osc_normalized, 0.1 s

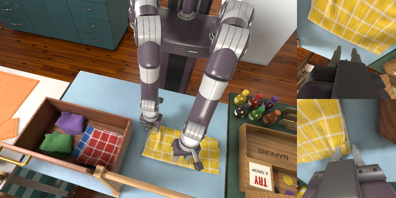R 446 -32 828, 1 8 -100, -5 -100 -8, 36. L 574 122 900, 15 -2 -99, -34 94 -7, 34. Base. Camera 810 39 1657, -53 -14 -84, -27 96 1

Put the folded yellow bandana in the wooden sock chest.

[-0.012, 0.018, -0.003, 0.000, 0.000, 0.000, 0.35, 0.000, 0.000, 0.000, 0.000, 0.000, 0.000, 0.27, 0.000, 0.000, 0.000]
